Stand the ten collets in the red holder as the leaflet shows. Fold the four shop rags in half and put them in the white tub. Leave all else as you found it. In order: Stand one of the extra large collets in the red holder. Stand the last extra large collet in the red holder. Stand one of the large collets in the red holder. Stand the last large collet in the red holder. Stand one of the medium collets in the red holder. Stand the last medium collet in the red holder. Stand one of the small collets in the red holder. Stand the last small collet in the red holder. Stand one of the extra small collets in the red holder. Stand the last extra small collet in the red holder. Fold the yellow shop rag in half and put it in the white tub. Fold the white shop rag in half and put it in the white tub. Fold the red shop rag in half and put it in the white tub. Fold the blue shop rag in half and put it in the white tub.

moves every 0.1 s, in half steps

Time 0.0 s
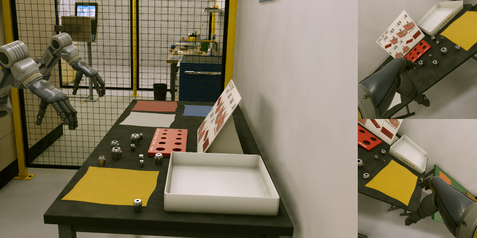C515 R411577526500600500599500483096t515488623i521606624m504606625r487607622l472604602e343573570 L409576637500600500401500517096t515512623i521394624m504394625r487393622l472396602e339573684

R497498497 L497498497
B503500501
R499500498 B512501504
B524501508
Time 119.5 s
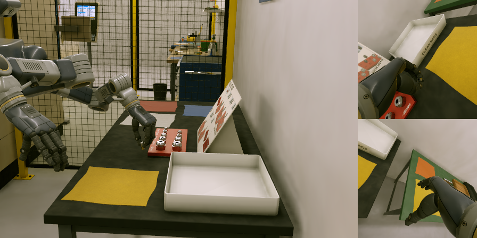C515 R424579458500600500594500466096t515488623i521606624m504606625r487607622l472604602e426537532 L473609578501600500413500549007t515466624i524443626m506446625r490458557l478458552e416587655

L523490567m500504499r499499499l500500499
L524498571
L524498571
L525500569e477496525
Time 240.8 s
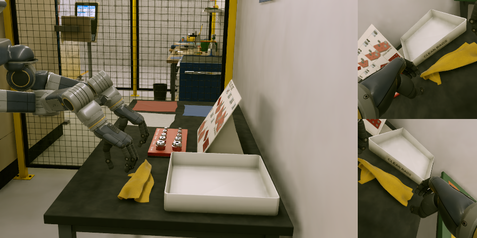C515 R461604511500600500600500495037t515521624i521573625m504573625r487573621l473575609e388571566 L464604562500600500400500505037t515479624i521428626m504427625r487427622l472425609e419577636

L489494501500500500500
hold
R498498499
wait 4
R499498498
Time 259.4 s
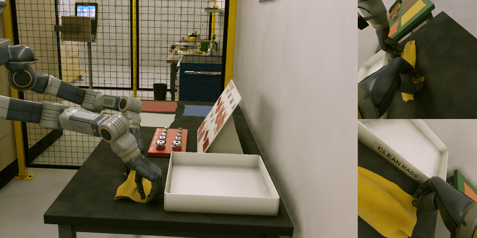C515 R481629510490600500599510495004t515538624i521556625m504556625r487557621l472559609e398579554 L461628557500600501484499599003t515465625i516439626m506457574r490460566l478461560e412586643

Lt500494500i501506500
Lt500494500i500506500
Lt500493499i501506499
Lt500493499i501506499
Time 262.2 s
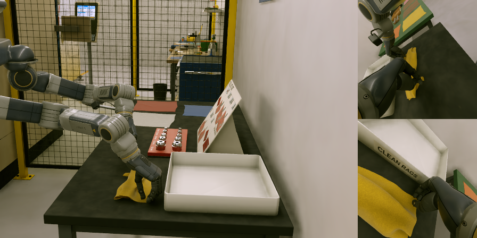C515 R481629510490600500599509495004t515538624i521557625m504557625r487557621l472559609e398579554 L454616559500600501484499599000t509446618i520462620m506451565r490457554l478457549e412582648

Li499489504m501503500r500500503l501501503
Lm501504501r500501505l501502504
Rm499500500 L498498499i500493503m500504502l501502504
Lm500502502r500501503
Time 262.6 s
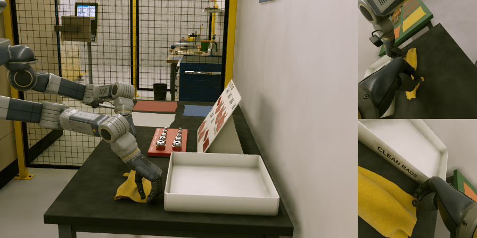C515 R481629510490600500599510495004t515538624i521557625m504556625r487557621l472559609e398579554 L454616559500600501484499599000t509449620i519458622m507455566r490458558l478459552e412581648

Lt502505502i502495502
Rm500500501 Lt501509503i501488504m500501504
Lt502526507i501471508m499500521r500501501l500500501
Lt498539506i506450505m498484545r500500502l500500502
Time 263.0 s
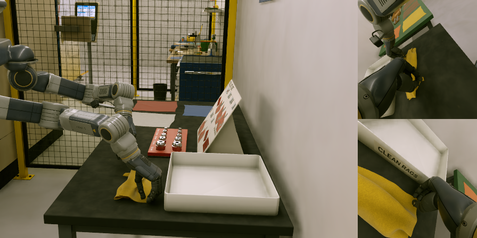C515 R481629510490600500599510495004t515538624i521557625m504557625r487557621l472559609e398579554 L454616559500600501484499599000t509459623i521445627m506458573r490458560l478460554e412581648

Lt502549501i505449498m499450553r500499503l500500503
Lt504537498m501439536r500500504l500500503
Lt505526496m502453513r500500502
Li500494498m501478500r500500502l500500502
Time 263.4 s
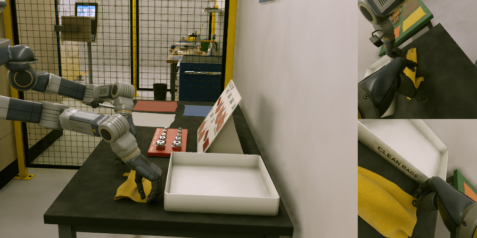C515 R481629510490600500599509495004t515538624i521557625m504556625r487557621l472559609e398579554 L454616559500600501484499599095t513508624i526396625m506400626r490458564l478460557e412581648

Li499498499r500501501
Lt501502500
Lr500501501l501501501
Lt501493502i500501501m500502500r500501501
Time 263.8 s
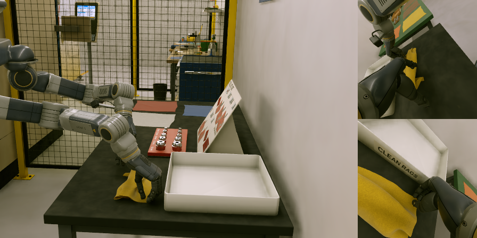C515 R481629510490600500599509495004t515538624i521557625m504556625r487557621l472559609e398579554 L454616559500600501484499599096t514514622i524397625m506394625r490459565l478460559e412581648

L501500496500502500500t501487502i499509500m500511500
L504502495t501486502i499510500m500512500
L504502493500504500500t501489501i499510500m500512500
L507504489500508500500i500510500m500512500
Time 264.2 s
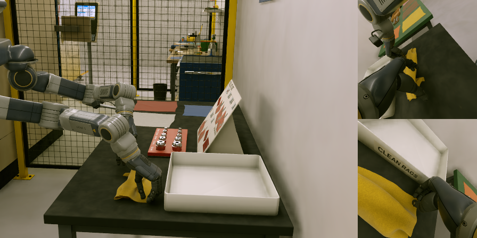C515 R481629510490600500599509495004t515538624i521557625m504556625r487557621l472559609e398579554 L455616559500600501486499599078t515499626i523408626m506406625r490460566l479461559e412581647

L510504488500508500500i500511500m500512500
Rm501500500 L509504490500508500500t500498498i500510500m500512500
L507506489498508499500t500493499i500510500m500512500
L507506489498508499500t500491500i500511500m500512500
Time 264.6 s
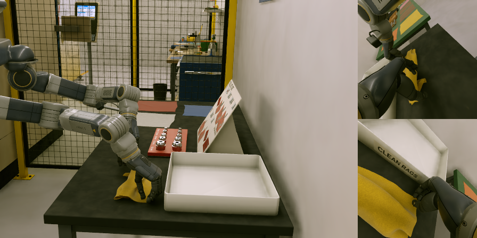C515 R481629510490600500599510495004t515538624i521557625m504556625r487557621l472559609e398579554 L457617556500600500492500600058t515494625i523421626m506421625r490460566l479461559e414582643

L507508491500508500500t500490500i500505500m500505500
Rm500500501 L507508491500508500500t500489500i500505500m500505500
L506510493500506500500t500490500
Ri500500501 L505512495500506500500t500499499i500504499
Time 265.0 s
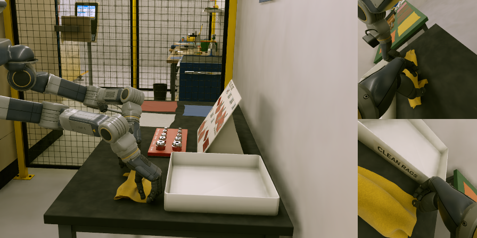C515 R481629510490600500599509495004t515538624i521557625m505556625r487557621l472559609e398579554 L459619555499600500498500600038t515481625i523428626m506429625r490460566l479461559e415582640

L503514497501506498500t500488498i499508498m500508498r500500498l500500499e504498493
Rm499500501 L501514496501504498500t500498500i500501500m500501500r500500501l500501500
L501514498500502500500t500488498i500504499m500504498r500500499l500500499
Ri500500499 L499516498t500502501i501496501m500496501r500500501l500500501
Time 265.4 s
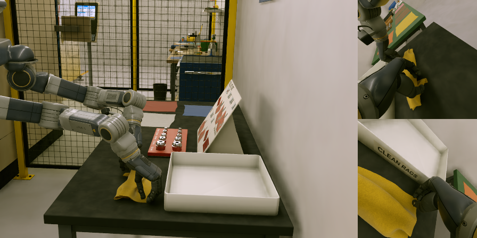C515 R481629510491600500599509495004t515538624i521556626m504556626r487557621l472559609e398579554 L460623554500600500501500600027t515475624i523433625m506433625r490460566l479461559e416582639

L499514498
L499514498
L498514499
L498512499
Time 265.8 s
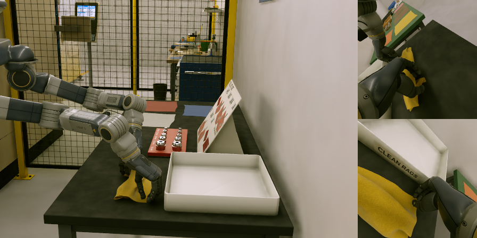C515 R481629510491600500599509495004t515538624i521556625m504556626r487557621l472559609e398579554 L460626554500600500501500600032t515476625i524430626m506430625r490460566l479461560e415584639

Rm500501500 L498508499
L498506499
L498504499
hold
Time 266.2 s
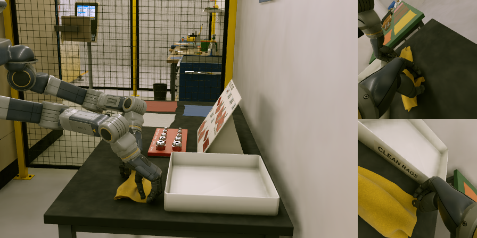C515 R481629510490600500599510495004t515538624i521556625m504557625r487557621l472559609e398579554 L460628554500600500501500600032t515477625i524430626m506430625r490460566l479461560e415585639

hold
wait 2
L501500498
Rm501500501 L502502499
L502504499
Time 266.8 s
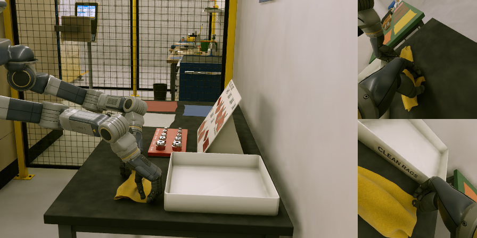C515 R481629510490600500599510495004t515538624i521556625m504557625r487557621l472559609e398579554 L461628554500600500501500600032t515477625i524430626m506430625r490460566l479461560e415585638

hold
hold
L498500499
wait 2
Lt500494500i500506500m500505500
Rm499500500
Lt500493500i500506500m500505500
